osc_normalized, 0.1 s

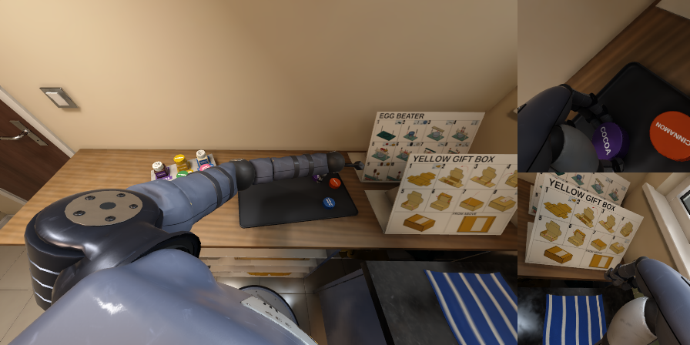R 379 -381 370, 0 0 -100, 100 0 0, 96, tips 15 -12 123, 21 106 124, 4 106 125, -13 107 122, -28 104 102. L 670 89 23, 0 0 -100, -88 -47 0, 41, tips 15 -17 125, 24 -73 125, 7 -72 126, -10 -40 66, -21 -39 59. Base. Head 34 50. Camera 114 42 634, 53 35 -77, 55 -83 0

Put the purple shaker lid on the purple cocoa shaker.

[0.000, 0.000, 0.000, 0.000, 0.000, 0.000, -1.00, 0.000, 0.000, 0.000, 0.000, 0.000, 0.000, 0.000, 0.000, 0.000, 0.000, 0.000, 0.000, 0.000, 0.000, 0.000, 0.000, 0.000, 0.000, 0.000, 0.000, 0.000, 0.51, 0.006, -0.067, -0.025, -0.001, 0.032, -0.006, 0.000, 0.032, -0.013, 0.000, 0.000, -0.017, -0.001, 0.000, -0.017, 0.000, 0.000, 0.000, 0.000, 0.000]
